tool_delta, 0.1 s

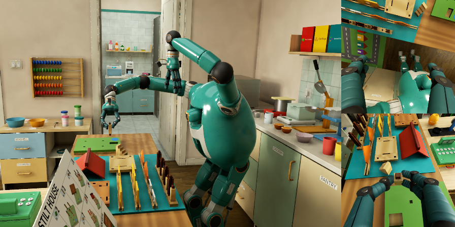R -313 423 1594, 11 70 -70, -99 0 -15, 12, tips 0 -15 145, 12 15 146, -12 14 146. L 11 195 1466, 0 100 0, -36 0 93, 126, tips 0 75 145, 12 -74 147, -12 -74 147. Base. Camera 578, 1 21 98, 100 -3 0

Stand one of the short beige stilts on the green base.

R501500501500500500488t500522489i500483493m500482492 L500499500 B523469507
